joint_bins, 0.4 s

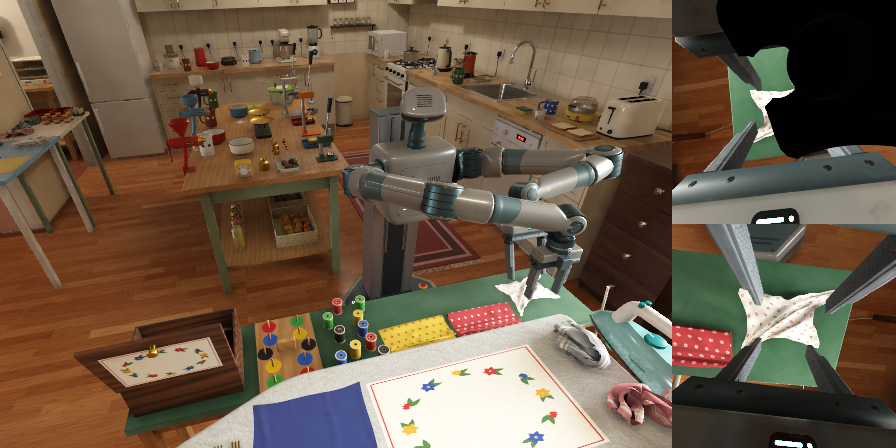R joints 107 -9 -106 68 -67 79 -102, 609 171 839, 0 1 -100, 9 100 1, 82. L joints 106 46 -101 137 75 -81 89, 525 184 844, 40 -3 -92, -7 -100 0, 100. Torso joints 524. Base. Camera 1226 -654 1633, -81 23 -54, 29 96 -3

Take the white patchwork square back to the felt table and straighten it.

127 126 129 127 127 129 121 163 126 124 128 129 123 123 143 200 128 128 128 128
